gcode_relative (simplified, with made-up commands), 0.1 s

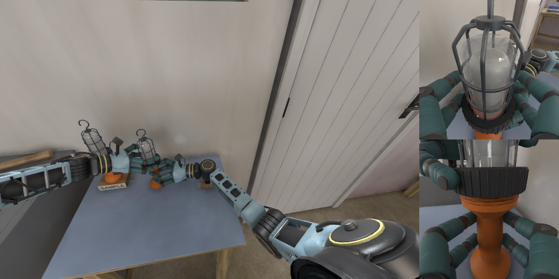R 617 -51 75, 49 87 -8, 87 -49 0, 26, tips 18 -20 130, 19 22 131, -19 22 131, -19 -20 131. L 621 -51 162, 18 -92 -35, -98 -20 1, 69, tips 19 44 132, 19 -42 131, -19 -42 131, -19 42 131. Base. Camera 131 -42 580, 69 -38 -61, -48 -88 0

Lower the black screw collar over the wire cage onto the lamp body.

T1 G91 G1 X0.0 Y0.0 Z0.0 A0.0 B0.0 C0.0 S11.3
T2 G91 G1 X0.0 Y0.0 Z0.0 A0.0 B0.0 C0.0 S84.9
T2 M100 (thumb) 0.0 2.9 -0.2
T2 M100 (index) 0.0 -2.0 -0.4
T2 M100 (middle) 0.0 -1.1 0.0
T2 M100 (ring) 0.0 1.0 0.1
